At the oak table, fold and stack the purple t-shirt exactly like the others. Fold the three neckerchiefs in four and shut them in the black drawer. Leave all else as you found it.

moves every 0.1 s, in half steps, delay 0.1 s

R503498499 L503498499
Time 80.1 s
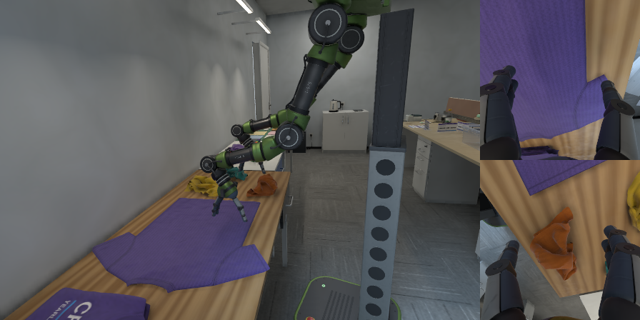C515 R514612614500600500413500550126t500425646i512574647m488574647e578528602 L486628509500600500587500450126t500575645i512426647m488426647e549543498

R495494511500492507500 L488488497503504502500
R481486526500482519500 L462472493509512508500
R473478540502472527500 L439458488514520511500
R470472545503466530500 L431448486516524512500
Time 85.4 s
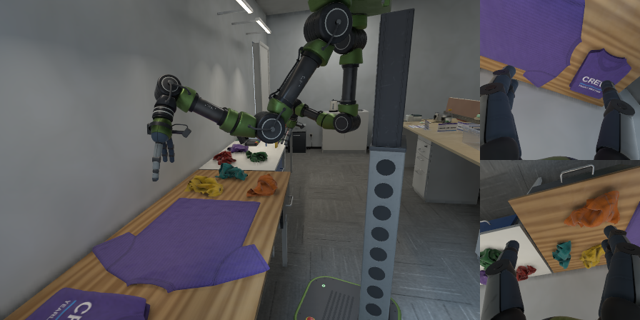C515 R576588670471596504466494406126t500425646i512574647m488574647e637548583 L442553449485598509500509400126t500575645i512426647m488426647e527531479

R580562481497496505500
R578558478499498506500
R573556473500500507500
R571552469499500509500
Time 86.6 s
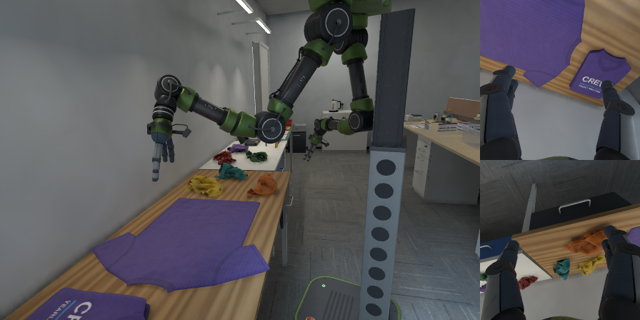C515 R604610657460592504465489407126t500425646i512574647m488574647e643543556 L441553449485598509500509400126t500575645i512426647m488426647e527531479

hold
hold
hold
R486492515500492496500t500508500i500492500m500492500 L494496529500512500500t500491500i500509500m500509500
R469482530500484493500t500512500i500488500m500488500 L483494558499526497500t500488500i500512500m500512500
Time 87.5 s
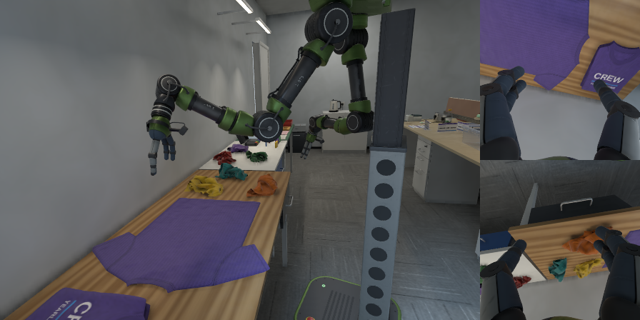C515 R597606663466594501477492403100t500441646i512558647m488558647e642546567 L437552463489599511479509403100t500559646i512442647m488442647e525530485

R444462533503476492500t500512500i500488500m500488500 L483490588499538497500t500489500i500511500m500511500
R441460531503476492500t500511500i500489500m500489500 L486490588499538497500t500489500i500511500m500511500
R437460529504476490500t500511500i500489500m500489500 L487490589499538497500t500489500i500511500m500511500
R435458528504476490500t500511500i500488500m500488500 L489492590498540499500t500489500i500511500m500511500
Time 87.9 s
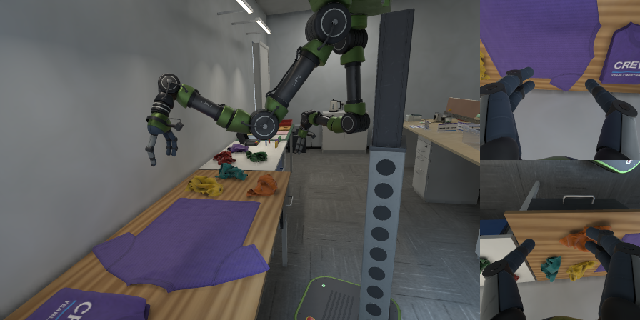C515 R587600669471596497491494401072t500455646i512544647m488544647e639548578 L434550478494599512458509410072t500545646i512456647m488456647e523529490

R433456524504476490500t500512500i500488500m500488500 L491492591498540499500t500489500i500512500m500512500
R433454520503476492500t500512500i500488500m500488500 L493490590498538499500t500488500i500512500m500512500
R431450516503476492500t500504499i500497499m500497499 L496490589498538499500t500496499i500503499m500503499
R430448513503476492500t500511497i500491498m500491498 L496490589498538499500t500488497i500509498m500509498
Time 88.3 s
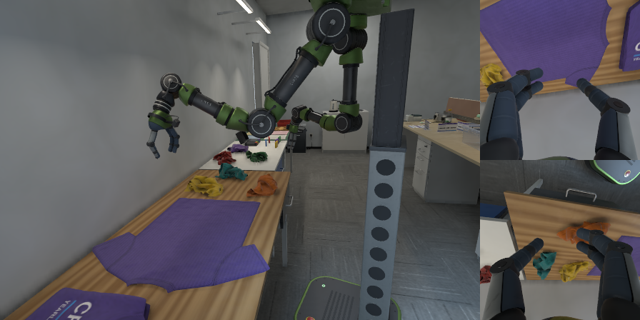C515 R575592673478597495505496400044t500469646i512530647m488530647e634548587 L432549494498599512438508422045t500532646i512469647m488469647e523529496

R430446511503476492500t500503500i500498500m500498500 L499490589498538499500t500497499i500502499m500502499
R430446506504476493500t500509498i500493499m500493499 L501490590497538501500t500491498i500508499m500508499
R428444502504478493500t500499501i500500501m500500501 L503490589497538501500t500501501i500501501m500501501
R428442498504478493500t500498501 L506490589497538501500t500496500i500503500m500503500
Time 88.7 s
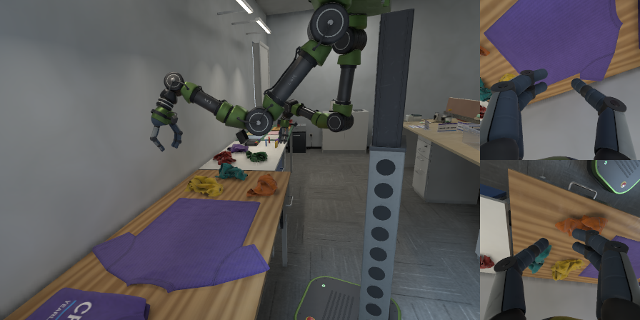C515 R563584675483598495519498402032t500476644i512525646m488525646e627548596 L432548509501599510422507437032t500524644i512475646m488475646e522528502

R426440494504478493500 L508490590497538501500t500504502i500498501m500498501
R428438491504476493500 L510490591497538501500t500503501
R427436488504476493500 L511488589496538502500
R428434483504478493500 L513488588496538502500
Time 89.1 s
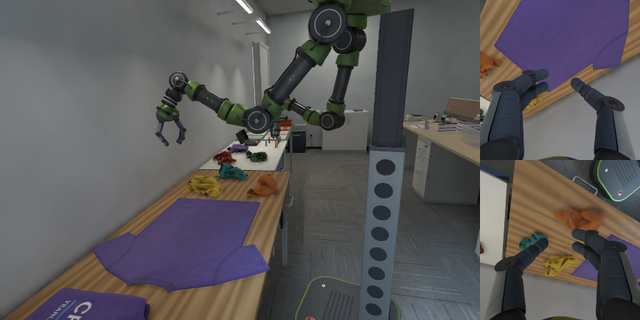C515 R550574674488599495532499405036t500473645i512526647m488526647e619546603 L433546524503600508410506456036t500527645i512474647m488474647e522527508

R428432479504478493500 L516488588496538502500
R430432476504478493500 L518488589498538503500
R431430471504478493500 L518488589498538503500
R433430468504478493500 L521488588498538503500
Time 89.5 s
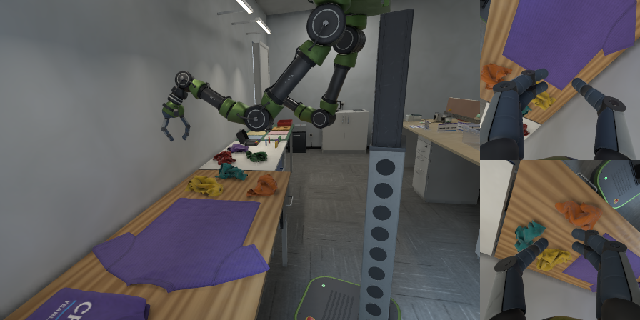C515 R537562671493600497544500410036t500473645i512526647m488526647e609542608 L435545540503600505403504478036t500527645i512474647m488474647e523526514

R433428463504478493500 L523488588496538502500
R435426460504478493500 L526488587495538504500
R438424456504478493500 L526488587495536504500
R442428457503478495500 L526488582497534505500
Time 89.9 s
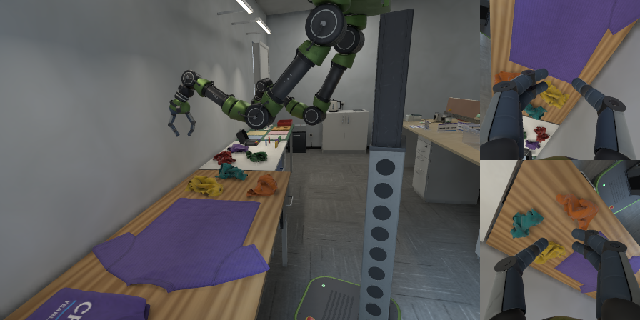C515 R526550665498600499555500417036t500473645i512526647m488526647e598538610 L438543555501600501400501500037t500527645i512474647m488474647e525525520

R461448469 L521492558498524503500
R481472481501492498500
hold
hold
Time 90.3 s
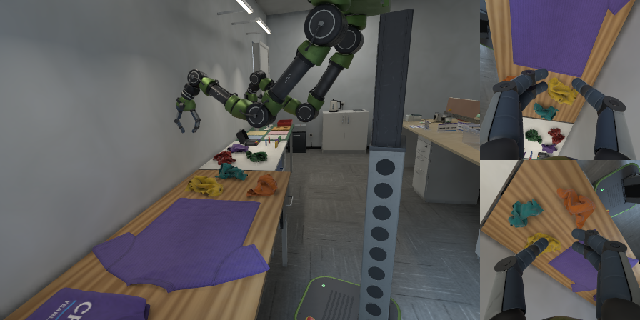C515 R519542661500600500562500421036t500473645i512526647m488526647e592535611 L441542564500600500401500513037t500527645i512474647m488474647e526525523

hold
hold
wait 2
R500500500 L499498497
hold
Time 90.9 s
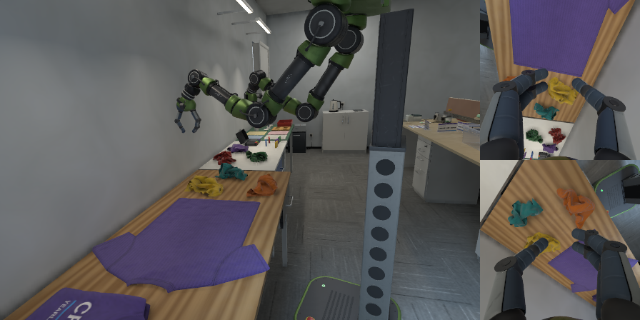C515 R519542660500600500562500422036t500473645i512526647m488526647e592535611 L441542564500600500401500513037t500527645i512474647m488474647e526525522

hold
hold
L503500499
R504502498 L503504499
R504510498e497510501 L503512499e497510501
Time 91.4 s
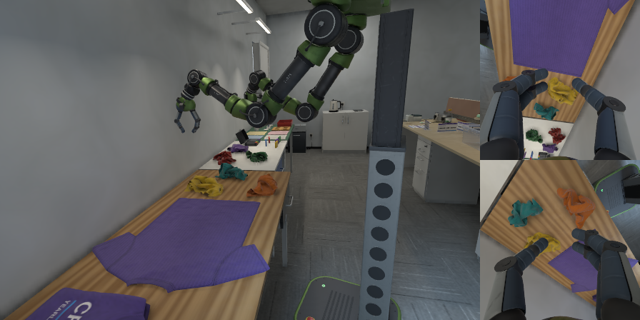C515 R519542661500600500562500421036t500473645i512526647m488526647e592535611 L441542564500600500401500513037t500527645i512474647m488474647e526525522

R503522499e496522502 L503520499e497520501
R503532499e496534502 L503530499e496532502
R501540498e496542502 L501540498e497540501
R501550498e499548502 L501550498e498548499
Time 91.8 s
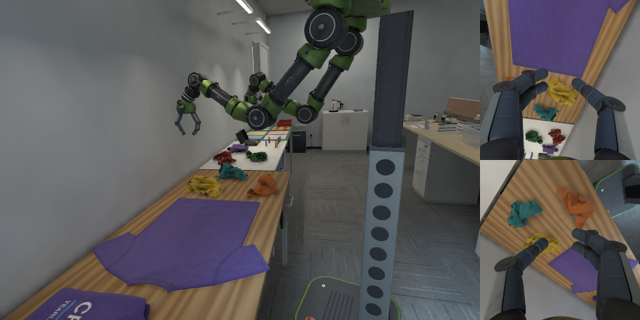C515 R519547660500600500562500421036t500473645i512526647m488526647e592540611 L441546564500600500401500513037t500527645i512474647m488474647e526530522

R501560498e500552500 L501560498e501552498
R503560499e502554501 L503560499e500552500
R503558499e500552500 L503558499e500552500
R503552499e499552502 L503552499e497550501
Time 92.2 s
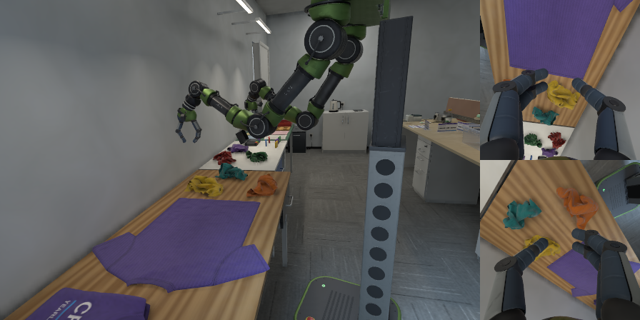C515 R519557660500600500562500422036t500473645i512526647m488526647e593549610 L441557564500600500401500513037t500527645i512474647m488474647e526539522

R503552499e497552501 L503550499e497550501
R503552499e497552501 L501550498e497550501
R501552498e497552501 L501552498e497552501
R501550498e496552502 L501550498e497552501
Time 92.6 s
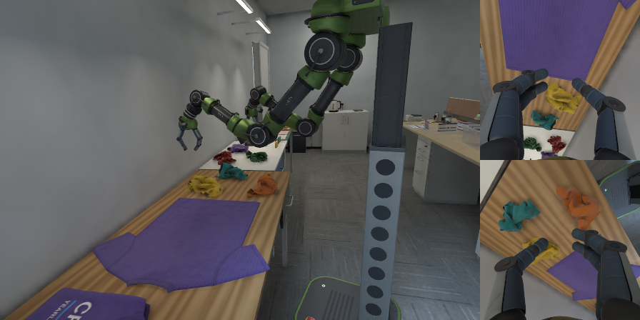C515 R519566661500600500562500422036t500473645i512526647m488526647e593558610 L441566564500600500401500513037t500527645i512474647m488474647e526548522

R501550498e496552502 L504552498e497552501
R503552499e499552502 L504552498e497552501
R503552499e499552502 L503552499e497550501
R503550499e499552502 L503550499e497550501
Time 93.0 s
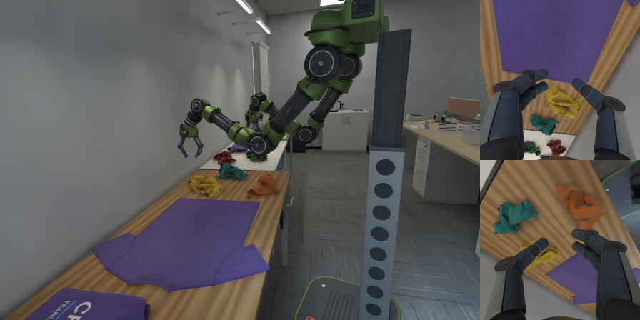C515 R519575661500600500562500422036t500473645i512526647m488526647e593567610 L441575564500600500401500513037t500527645i512474647m488474647e526557522

R501552498e497552501 L503550499e497550501
R501550498e496550502 L501550498e497550501
R501552498e499552502 L501552498e497550501
R503548499e496550502 L501548498e497550501
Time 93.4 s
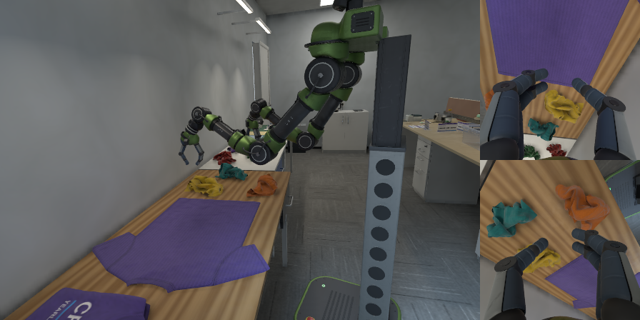C515 R519584660500600500562500422036t500473645i512526647m488526647e593576610 L441584564500600500401500513037t500527645i512474647m488474647e526566522

R503550499e499552502 L503550499e497550501
R503550499e499552502 L503550499e497550501
R503550499e499552502 L503550499e497550501
R501552498e499552502 L503552499e497550501
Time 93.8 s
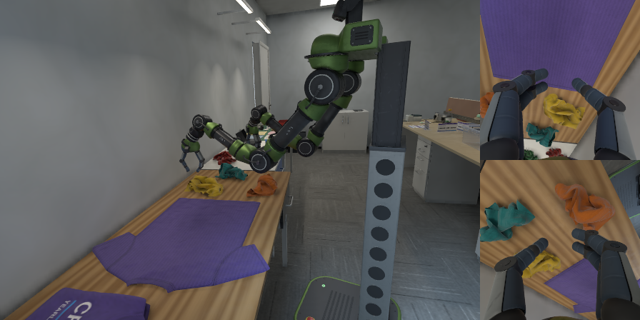C515 R519593661500600500562500422036t500473645i512526647m488526647e593585610 L441593564500600500401500513037t500527645i512474647m488474647e526575522

R501552498e499552502 L501552498e497550501
R501552498e497552501 L501552498e497550501
R503552499e499552502 L501550498e497550501
R503550499e499552502 L503550499e497550501
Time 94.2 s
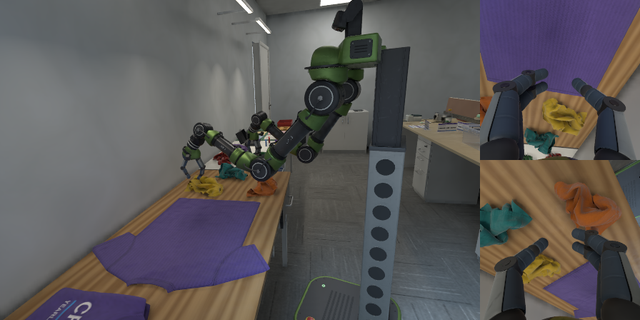C515 R519602660500600500562500422036t500473645i512526647m488526647e593594610 L441602564500600500401500513037t500527645i512474647m488474647e526584522

R503550499e497550501 L503548499e497550501
R501544498e496550502 L503544499e497548501
R501536498e492546505 L501536498e493546503
R501526498e492536505 L501526498e493534503
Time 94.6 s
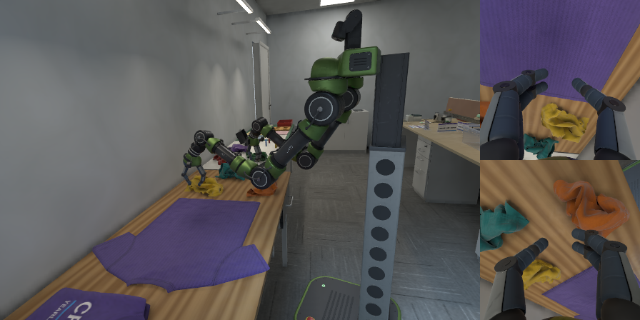C515 R519611660500600500562500421036t500473645i512526647m488526647e593603611 L441610564500600500401500513037t500527645i512474647m488474647e526593522

R503516499 L501516498
hold
hold
hold
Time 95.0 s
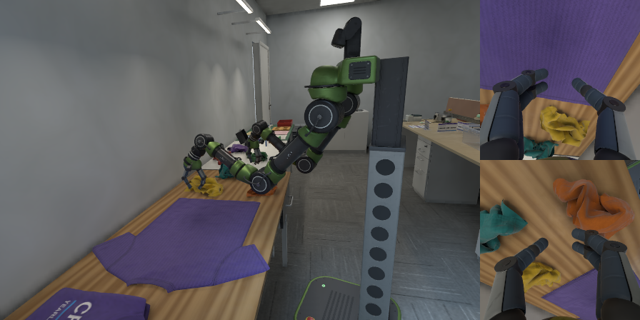C515 R519613661500600500562500422036t500473645i512526647m488526647e592606611 L441613564500600500401500513037t500527645i512474647m488474647e526595523

hold
R501500498
hold
hold
B505503503
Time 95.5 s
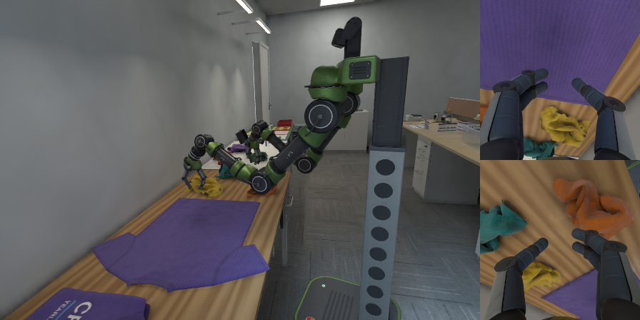C515 R519613660500600500562500421036t500473645i512526647m488526647e592606611 L441613564500600500401500513037t500527645i512474647m488474647e526595523

B513509509
B523516516
B531523522
B539528527
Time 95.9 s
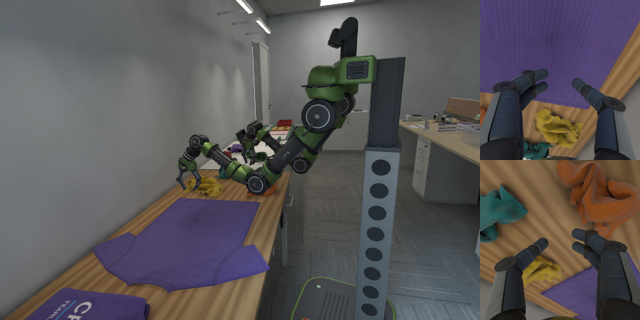C515 R503613655500600500565500424036t500473645i512526647m488526647e578606608 L430613555499600500400500509037t500527645i512474647m488474647e515595517

B544532531
B548535534
B549537535
B550537536
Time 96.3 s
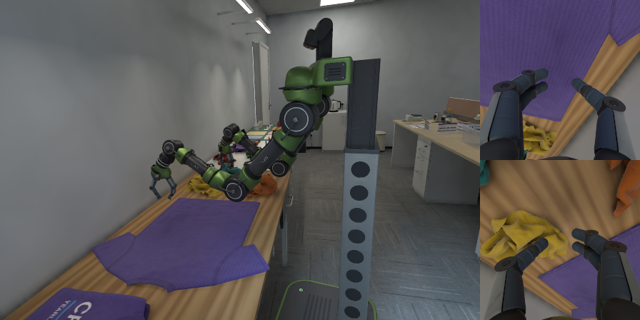C515 R466614639500600500572500431036t500473645i512526647m488526647e546606600 L402613532500600500400500499037t500527645i512474647m488474647e492595503

B549536535
B546534533
B540530529
B534525525
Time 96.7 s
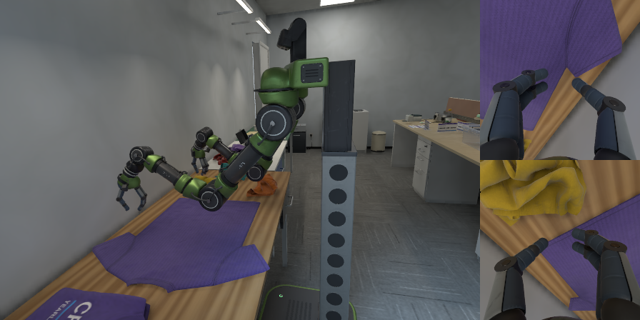C515 R431614619501600501579500439036t500473645i512526647m488526647e515606588 L378614507500600500401500489037t500527645i512474647m488474647e471596487

B527519519
B518513513
B509506506
hold
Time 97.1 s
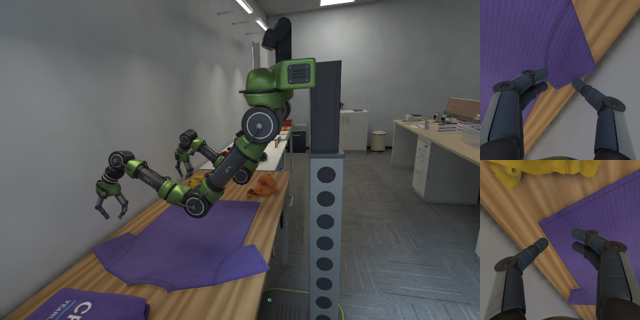C515 R417614609501600501581500442036t500473645i512526647m488526647e502606583 L369614495500600500401500485037t500527645i512474647m488474647e463596479

hold
hold
hold
hold
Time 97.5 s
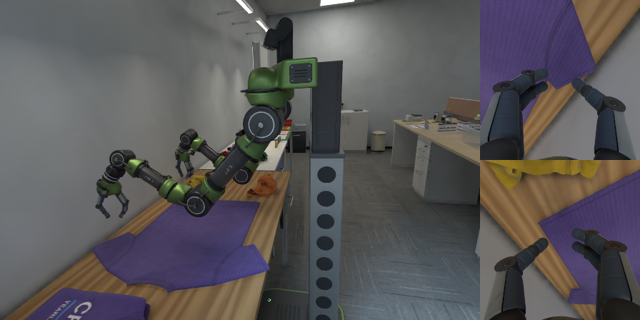C515 R418613610500600500581500442036t500473645i512526647m488526647e502606583 L370613496500600500401500485037t500527645i512474647m488474647e463595480

hold
hold
hold
hold
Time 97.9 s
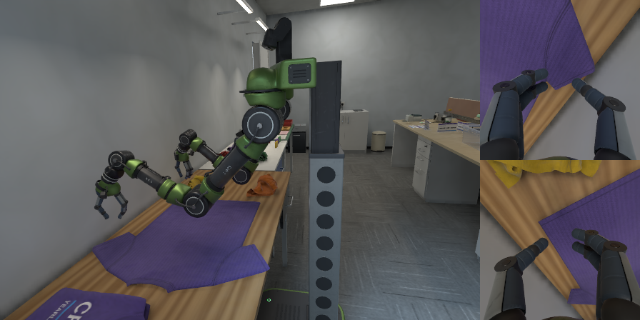C515 R418613610500600500581500442036t500473645i512526647m488526647e502606583 L370613495500600500401500485037t500527645i512474647m488474647e463595479

hold
hold
R490530501 L486530500
R480562502 L469562500
R471586501 L458588500
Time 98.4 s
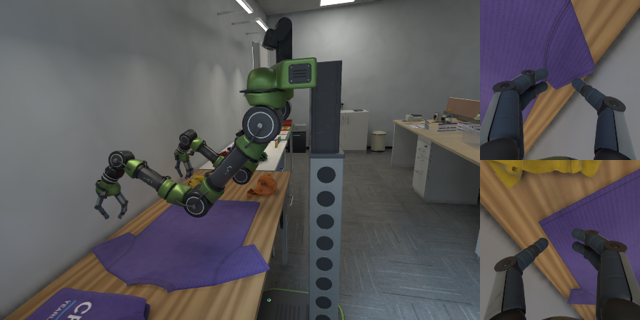C515 R417616610500600500581500442036t500473645i512526647m488526647e503606583 L368616496500600500401500485037t500527645i512474647m488474647e462595479

R468592502 L453594499
R468594502 L453594499500502500500
R470590503499500502500 L455590500
R478574501 L467572501
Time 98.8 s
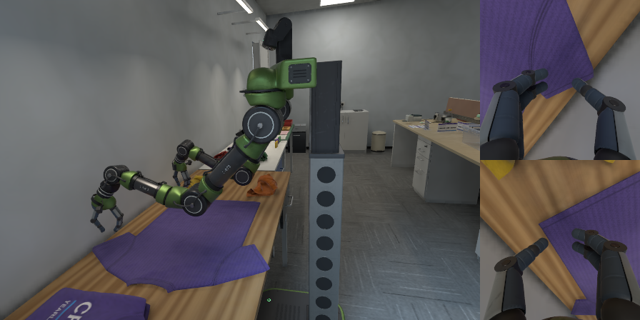C515 R411632611501600500581500442036t500473645i512526647m488526647e504607582 L360632496501600500401501485037t500527645i512474647m488474647e459593479

R488554500 L481554500
R496540500 L493540500501500503500
R498536499 L498536499
R498534499 L498534499
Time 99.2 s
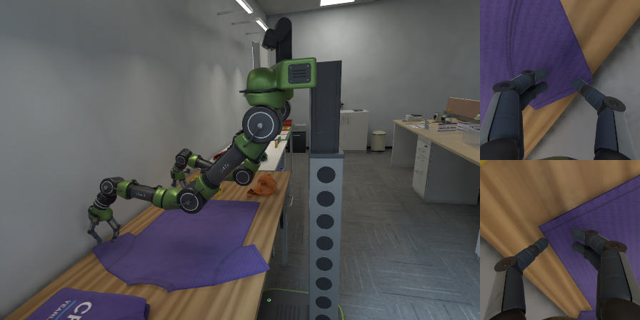C515 R409642611500600500581500442036t500473645i512526647m488526647e505608582 L356642496500600500401500486037t500527645i512474647m488474647e458591479

R498532499 L497532498
R500522500 L497522498
hold
R502502501
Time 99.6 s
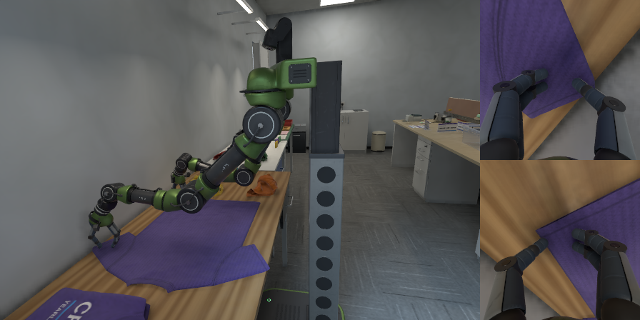C515 R408647611500600500581500442036t500473645i512526647m488526647e506608581 L356647496500600500401500486037t500527645i512474647m488474647e458591479

hold
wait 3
R500496500
hold
hold
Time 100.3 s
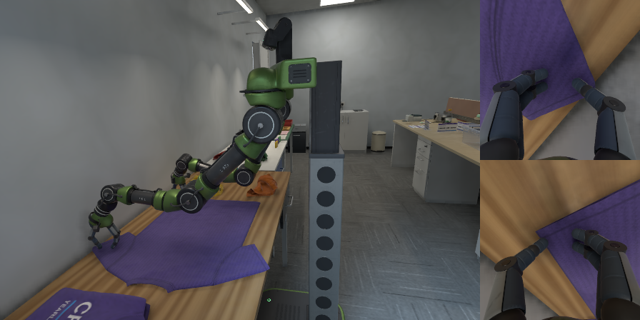C515 R408647611500600500581500442036t500473645i512526647m488526647e505608582 L355647495500600500401500486037t500527645i512474647m488474647e458591479

R501498498
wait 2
R503500499 L502500501
R503502499 L502502501
R503506499 L502504501
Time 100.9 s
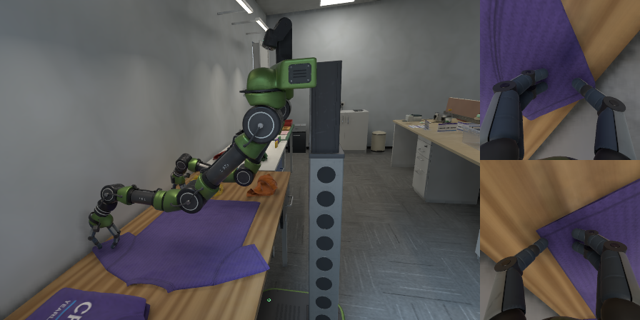C515 R408647611500600500581500442036t500473645i512526647m488526647e505608581 L355648496500600500401500486037t500527645i512474647m488474647e458591479

R502506501 L503506499
R502508501 L503506499
R502506501 L503506499
R503508499 L503506499
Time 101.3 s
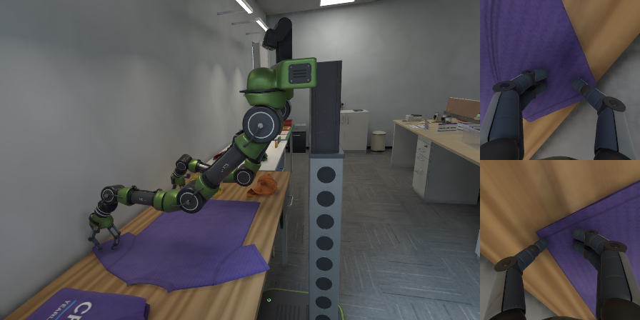C515 R408649611500600500581500442036t500473645i512526647m488526647e506608581 L355649496500600500401500486037t500527645i512474647m488474647e458591479

R503508499 L503508499
R501508498
R501510498
R500508500
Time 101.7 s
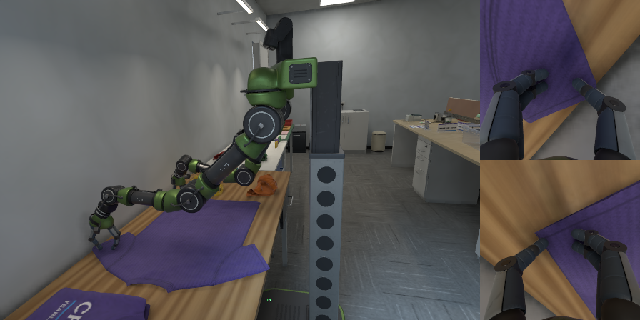C515 R408649611500600500581500442036t500473645i512526646m488526646e505608581 L355649496500600500401500486037t500528645i512474646m488474646e457591479

hold
hold
R503506499
Rt500499500
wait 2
Rt500505500i500496500m500496500 Lt500495500i500504500m500504500
R504506498 L507506500
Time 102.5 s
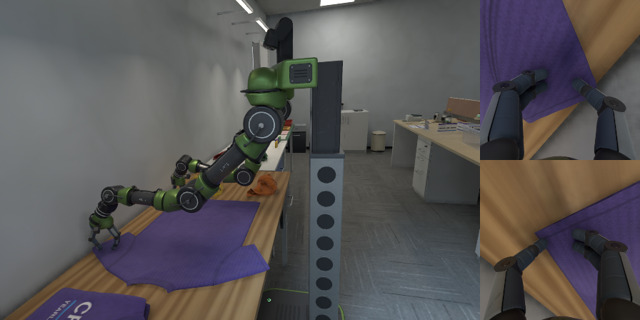C515 R408649611500600500581500442035t500473645i512526646m488526646e505608582 L355649496500600500401500486035t500527645i512474646m488474646e457590479

R507506497t500505500i500496500m500496500 Lt500495500i500505500m500505500
R508506495t500505500i500496500m500496500 L509506501t500495500i500505500m500504500
R508506495t500505500i500496500m500496500 L509506501t500495500m500504500
R508504495t500505500i500496500m500496500 L512506500t500495500i500504500m500504500
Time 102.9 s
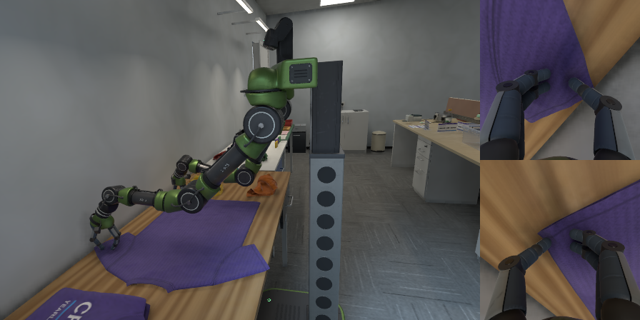C515 R409649610500600500581500442025t500480645i512521646m488522646e506608581 L356649496500600500401500486025t500521645i512479646m488479646e458591479

R508506495t500505500i500496500m500496500 Lt500495500i500504500m500504500
R508506495t500505500 L509506501t500495500i500504500m500504500
R508506495t500505500i500496500m500496500 L509506501t500496500i500504500m500504500
R508506495t500505500 L511506502t500496500i500504500m500504500
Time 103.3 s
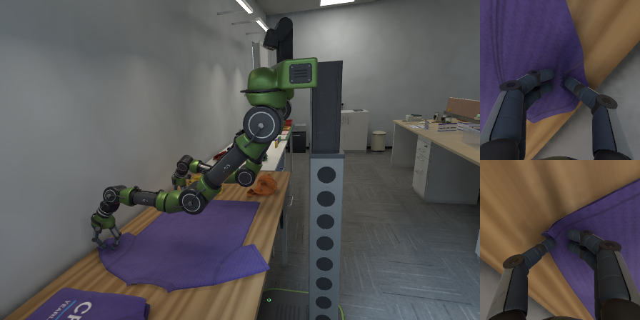C515 R409649610500600500581500442015t500485645i512518646m488518646e507609581 L357649496500600500401500486015t500515645i512483646m488483646e459593479

R508506495t500505500i500497501m500497501 L512506500t500496500i500504500m500504500
R509506494t500505500i500497501m500497501 L512506500t500496500i500504500m500504500
R508506495t500505500i500496500m500496500 Lt500496500i500504500m500504500
Rt500505500i500496500m500496500 Lt500496500i500504500m500504500
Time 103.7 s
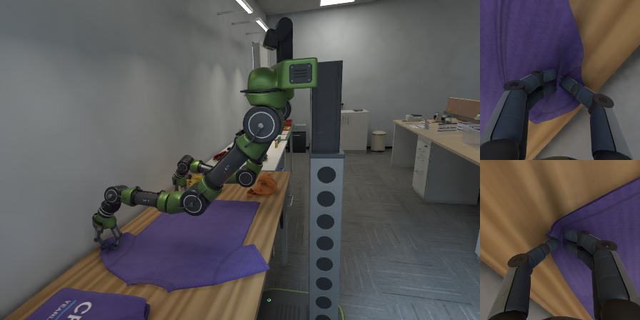C515 R410649609500600500581500442005t500491645i512513646m488514646e508609581 L359649496500600500401500486006t500510645i512487646m488488646e461594479

Rt500505500i500496500m500496500 L504506500t500496501i500504501m500504501
Rt500505500m500496500 Lt500496500i500504500
Rt500505500i500496500m500496500 Lt500495500i500505500m500505500
Rt500501500i500495500m500495500 Lt500495500i500505500m500506500
